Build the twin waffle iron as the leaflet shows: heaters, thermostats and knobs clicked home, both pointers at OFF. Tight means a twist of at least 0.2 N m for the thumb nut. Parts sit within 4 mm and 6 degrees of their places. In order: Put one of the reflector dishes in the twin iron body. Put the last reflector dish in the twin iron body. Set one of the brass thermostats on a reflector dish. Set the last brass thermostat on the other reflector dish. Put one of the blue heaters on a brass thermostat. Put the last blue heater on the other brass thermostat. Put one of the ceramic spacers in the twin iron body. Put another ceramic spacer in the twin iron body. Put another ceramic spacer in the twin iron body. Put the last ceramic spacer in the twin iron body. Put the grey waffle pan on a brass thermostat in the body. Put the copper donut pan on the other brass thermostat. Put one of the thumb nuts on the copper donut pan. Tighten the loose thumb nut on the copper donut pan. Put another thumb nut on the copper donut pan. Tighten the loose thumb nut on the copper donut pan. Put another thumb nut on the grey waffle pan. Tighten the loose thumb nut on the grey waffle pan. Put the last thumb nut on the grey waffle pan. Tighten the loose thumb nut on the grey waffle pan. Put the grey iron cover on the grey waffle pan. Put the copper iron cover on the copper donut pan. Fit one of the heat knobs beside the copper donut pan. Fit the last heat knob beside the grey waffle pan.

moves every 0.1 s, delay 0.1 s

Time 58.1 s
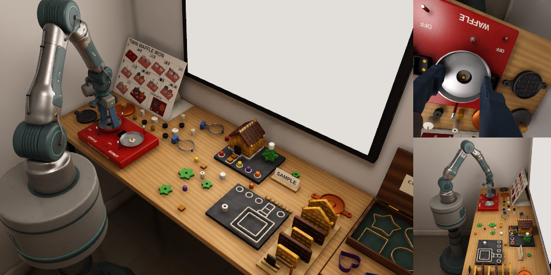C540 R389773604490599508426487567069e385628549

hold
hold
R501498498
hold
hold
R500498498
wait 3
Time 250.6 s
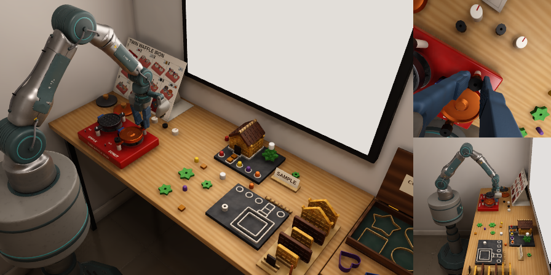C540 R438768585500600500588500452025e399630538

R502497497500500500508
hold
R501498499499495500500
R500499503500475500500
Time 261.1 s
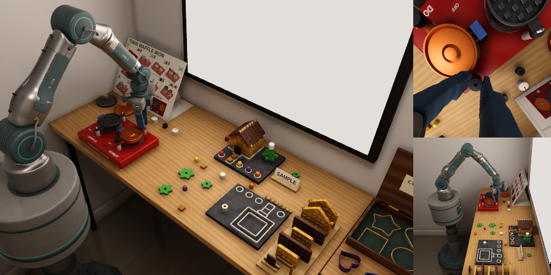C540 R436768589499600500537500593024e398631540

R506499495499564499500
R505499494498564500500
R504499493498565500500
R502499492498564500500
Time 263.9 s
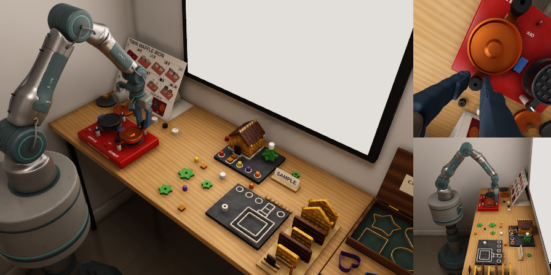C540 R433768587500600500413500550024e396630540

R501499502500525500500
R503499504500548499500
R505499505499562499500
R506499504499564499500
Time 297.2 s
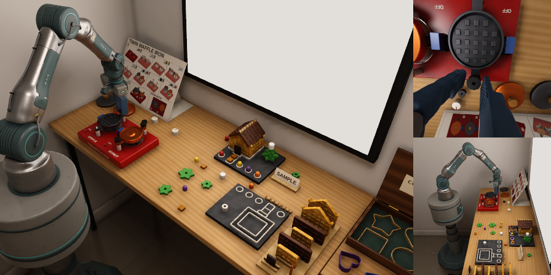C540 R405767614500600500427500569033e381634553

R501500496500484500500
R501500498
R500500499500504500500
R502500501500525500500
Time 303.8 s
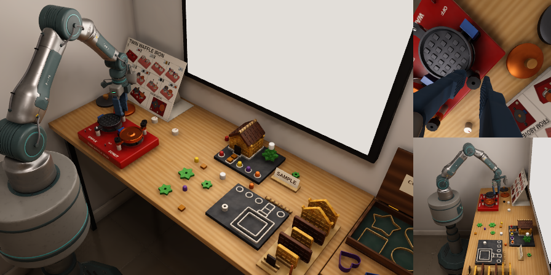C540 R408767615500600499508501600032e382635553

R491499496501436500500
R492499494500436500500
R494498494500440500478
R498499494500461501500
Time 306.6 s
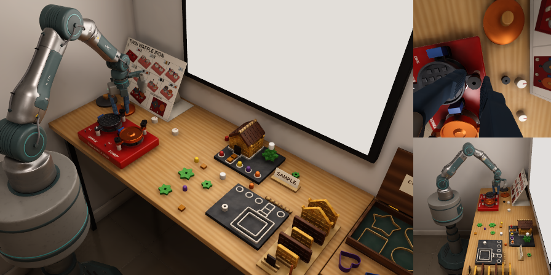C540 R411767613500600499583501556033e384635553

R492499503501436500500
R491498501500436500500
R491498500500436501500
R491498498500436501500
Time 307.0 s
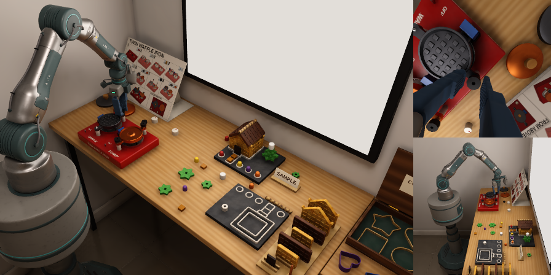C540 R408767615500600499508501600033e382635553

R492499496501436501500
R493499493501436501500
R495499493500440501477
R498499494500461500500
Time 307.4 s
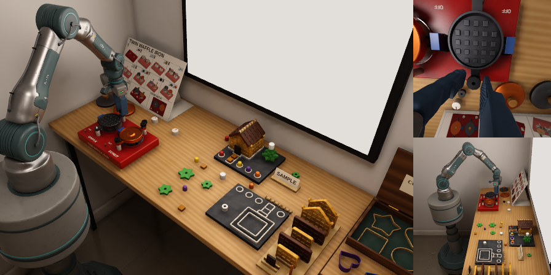C540 R405767614500600500427500569033e381634553

R501500496500484500500
hold
R500499500500504500500
R502499502500525500500
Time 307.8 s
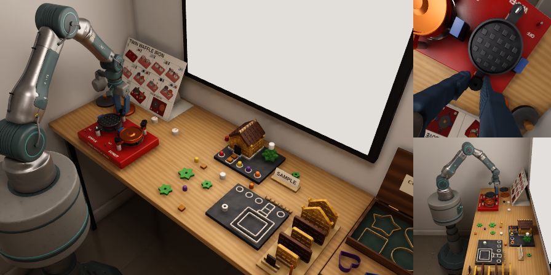C540 R405768612500600500413500549024e381634552

R503499504500549499500
R505499504499563499500
R506499503499565499500
R507499501499565499500
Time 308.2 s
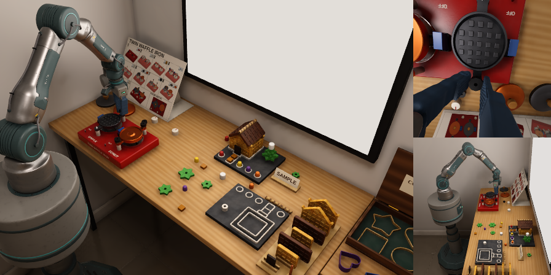C540 R407768614499600500460500592024e382635553

R508499500499565499500
R508499498499565499500
R507499496499565499500
R506498495499565499500
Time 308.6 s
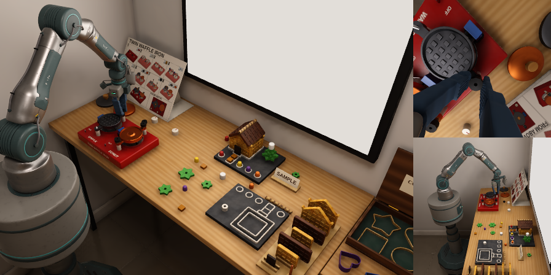C540 R409768614499600500547500589024e383635553

R505498493499565499500
R504498492499564500500
R503498492499560500500
R502498494499539500500
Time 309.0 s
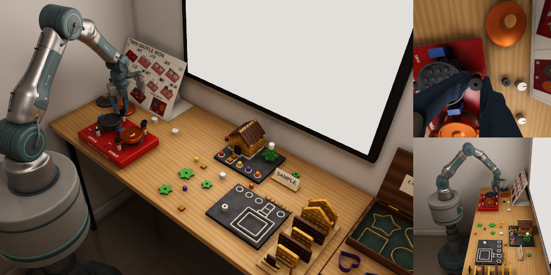C540 R411768612499600501598500518024e384634551

R501498496499516500500
hold
R501498498499500500500
hold
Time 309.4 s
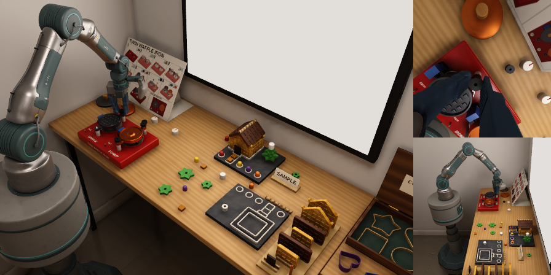C540 R411768611499600501600501494024e384634551

hold
R502498498499499500510
R504497498499499500509
hold
R503497499500495500500
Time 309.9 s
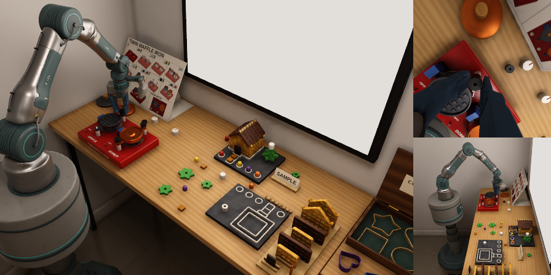C540 R412767611499600500600501494033e385634551

R499498502500475500500
R497499505500452500500
R496499507500439500500
R495499507501436501500
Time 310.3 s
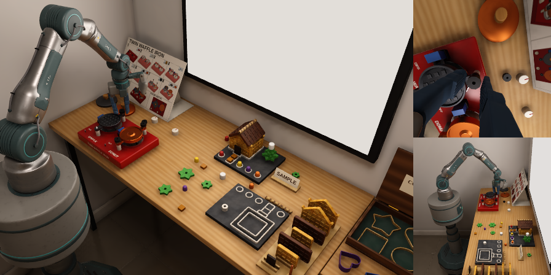C540 R412767613500600499588500547033e384635552

R494498505501436501500
R493499503500436501500
R492499501500436500500
R491499500501436500500
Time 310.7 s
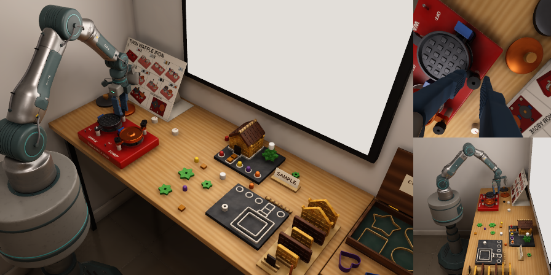C540 R409767615500600499519501598033e383636554

R491498498501436501500
R491498495500436501500
R493499494500436501500
R494499493500440500478
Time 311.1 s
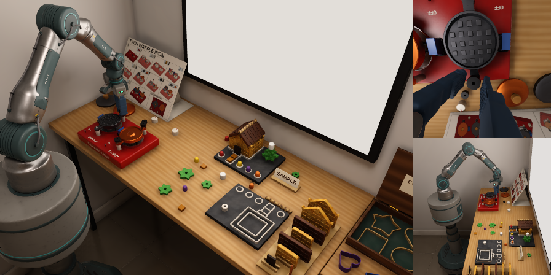C540 R405767614500600499435501576033e381634553

R498499494500461500500
R501499495500484500500
hold
R500499500500504500500
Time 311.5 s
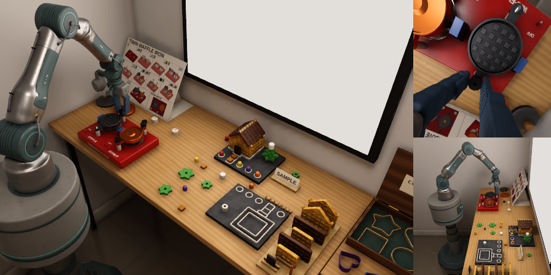C540 R405768612500600500413500549025e381634552

R502499501500525500500
R504499503500548500500
R505499503500562499500
R506499502500564499500
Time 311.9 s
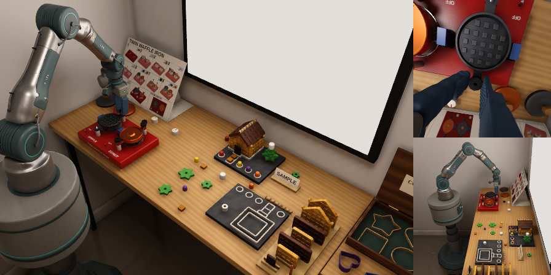C540 R406768614500600500451500587025e382634553

R507499501500564499500
R507499499499564499500
R507499497499564499500
R507499496499564499500
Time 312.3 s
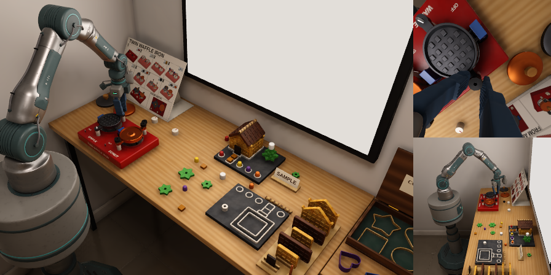C540 R409768614499600501537500593025e383635553

R506499494499564499500
R505499493498564499500
R503499492498564500500
R502498492499560500510
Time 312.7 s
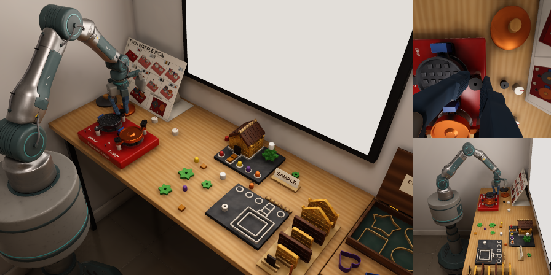C540 R411768612500600501596500529025e384634552

R502498494499539500508
R503497496499516500500
hold
R501498499500496500500
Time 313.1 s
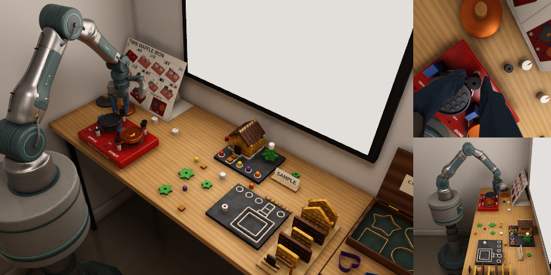C540 R412767611500600500600500494033e384634551

R499498502500475500500
R498499506500452501500
R496499507500439501500
R496499507500436501500
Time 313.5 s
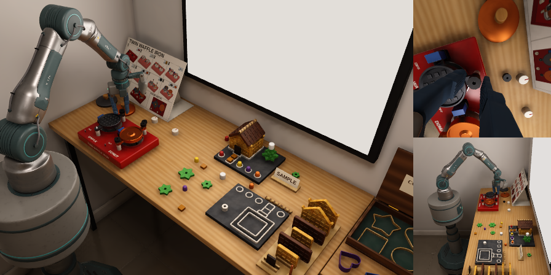C540 R411767613499600499588501547033e384635552

R494498504501436500500
R493499503501436500500
R491499501501436501500
R491499500500436501500
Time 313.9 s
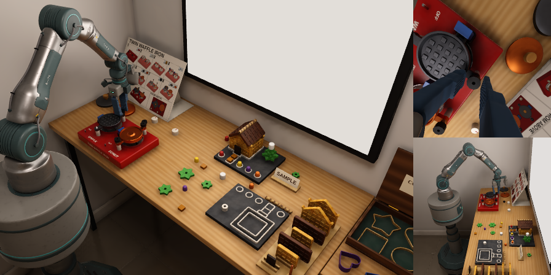C540 R409767615500600500519500598033e383635553

R491498498500436501500
R492498496500436500500
R493498493500436501500
R494499493500440501478
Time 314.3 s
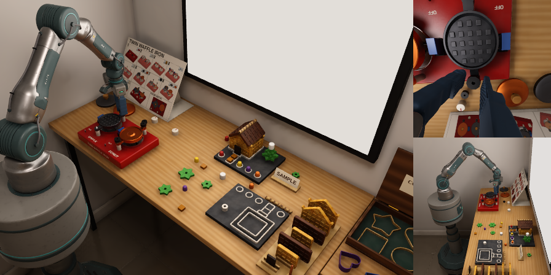C540 R405767614501600499435501576033e381634553

R498499494501461501500
R501500496501484500500
R500499499
R500499500500504500500
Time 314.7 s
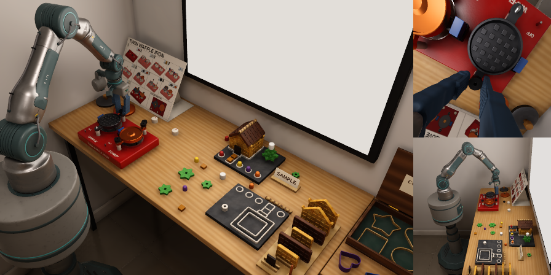C540 R405767612500600500413500549025e381633552

R502499502499525500500
R504499503499549500500
R505499504499562499500
R507499503500565499500
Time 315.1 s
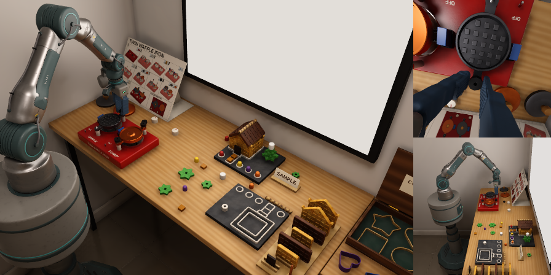C540 R406767614499600500451500587025e382634553

R507499501500565498500
R507499499499565498500
R507499497499564499500
R507499496499564499500
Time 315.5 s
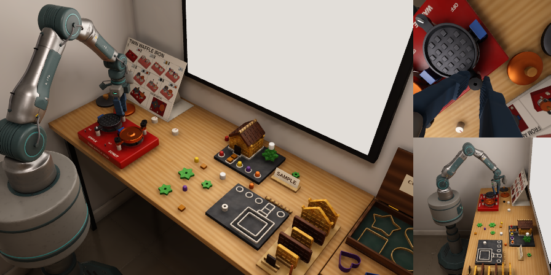C540 R409768614500600500537500593025e383635553

R506499494499564500500
R505499493499564500500
R503499492499564500500
R502499492499560500500
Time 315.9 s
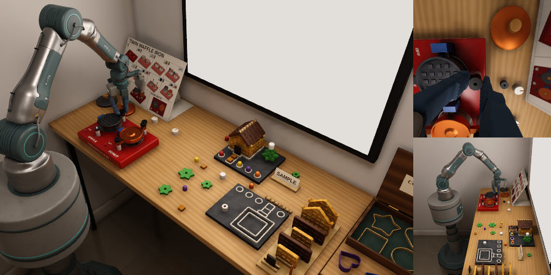C540 R411768612500600501596500529025e384634552

R500499494499539500500
R500499496499516500500
R500499498499503500500
hold
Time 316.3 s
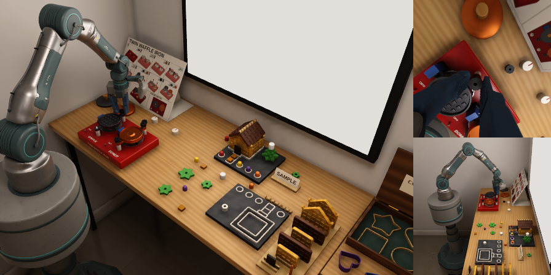C540 R411768611500600500600500494025e384634551

hold
R501498498500500500510
R503497498500500500508
hold
R503497499500496500500
R500498502500476500500
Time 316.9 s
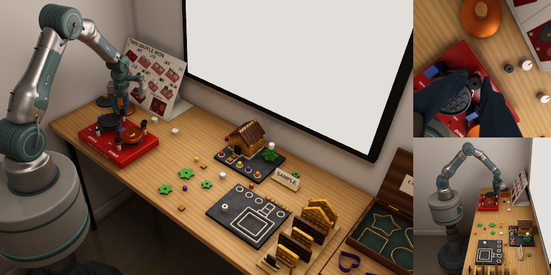C540 R412767611500600500600500495033e385634551

R498499506500453500500
R496499507500440501500
R495499506500437501500
R494499505501437501500
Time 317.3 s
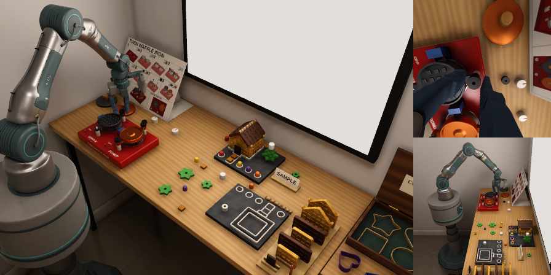C540 R411767613499600499584501555033e384635553

R493499503501437500500
R492498501501437500500
R491498500500437500500
R491499498500437501500
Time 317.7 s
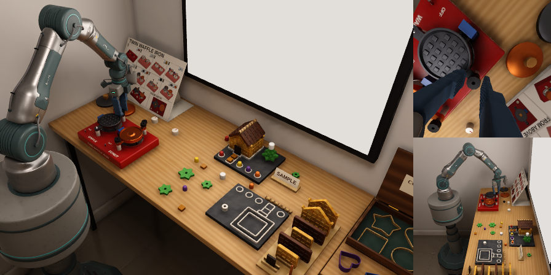C540 R408767615500600500511500599033e382635553

R492499496500438501500
R493499494500438501500
R494498494500441501478
R497499494500461500500
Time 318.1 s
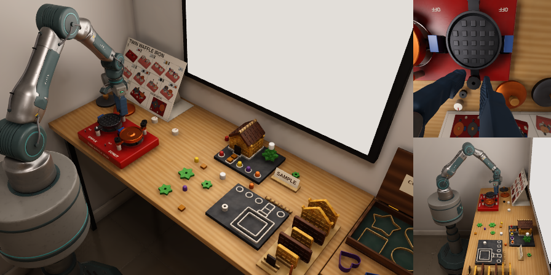C540 R405767614500600499431501572033e380634553

R501499495500484500500
hold
R500499500500504500500
R501499502500523500500
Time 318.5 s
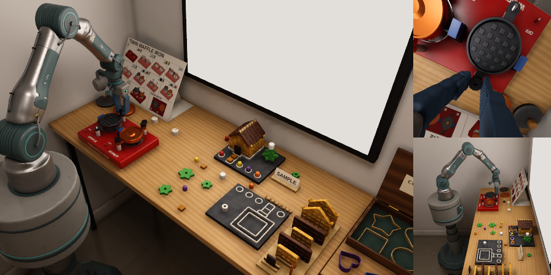C540 R405768612500600500416500554024e381634552

R503499504500544500500
R504499504500556499500
R505499503500558499500
R506499502500558499500
